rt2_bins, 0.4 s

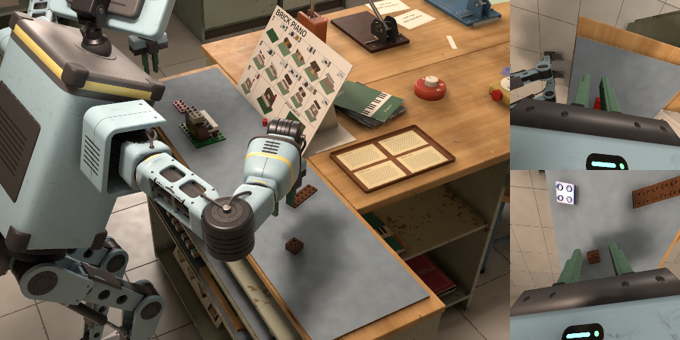R 358 -424 904, 0 0 -100, 99 15 0, 46. L 429 333 895, 0 0 -100, 99 -13 0, 18. Base. Camera -414 -1357 1993, 46 62 -63, 80 -60 0

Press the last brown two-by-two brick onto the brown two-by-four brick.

0 122 86 95 128 127 133 147 128 128 128 128 128 128 214 128 128 128
